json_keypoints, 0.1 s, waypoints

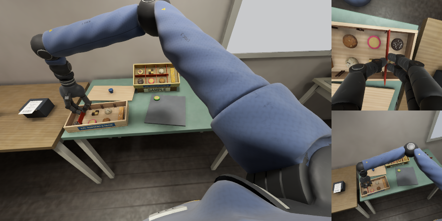R 814 186 86, 0 10 -100, 25 96 9, 0, tips 0 -10 177, 15 10 178, -15 9 178. Base. Camera 131 -35 632, 63 -29 -72, -42 -91 0
{"arm": {"points": [813.6, 174.7, 205.7, 811.0, 176.7, 85.3, 816.1, 196.0, 87.2], "thumb": [0.0, -10.3, 176.6], "index": [15.2, 10.0, 177.8], "middle": [-15.2, 9.3, 178.1]}, "base": [0.0, 0.0, 0.000]}

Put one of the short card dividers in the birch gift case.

{"arm": {"points": [813.5, 174.7, 199.7, 811.0, 176.7, 79.3, 816.1, 196.0, 81.2], "thumb": [0.0, 4.2, 169.9], "index": [15.2, -0.8, 173.0], "middle": [-15.2, -2.3, 173.3]}, "base": [-0.4, -0.2, 0.000]}
